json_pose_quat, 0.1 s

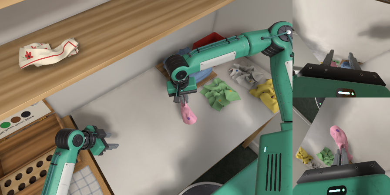R 489 -85 213, -12 -19 -97, 52 82 -22, 4. L 526 263 160, 2 -57 -82, 100 5 -1, 50. Base. Camera 134 279 938, 52 -26 -81, -53 -84 -7
{"right": {"position": [0.489, -0.085, 0.213], "rotation": [0.032, -0.278, -0.954, 0.107], "gripper": 0.004}, "left": {"position": [0.526, 0.263, 0.160], "rotation": [0.213, 0.657, 0.692, -0.210], "gripper": 0.050}, "base": [0.000, 0.000, 0.000]}

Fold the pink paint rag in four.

{"right": {"position": [0.491, -0.114, 0.217], "rotation": [0.027, -0.212, -0.969, 0.122], "gripper": 0.000}, "left": {"position": [0.527, 0.263, 0.160]}}
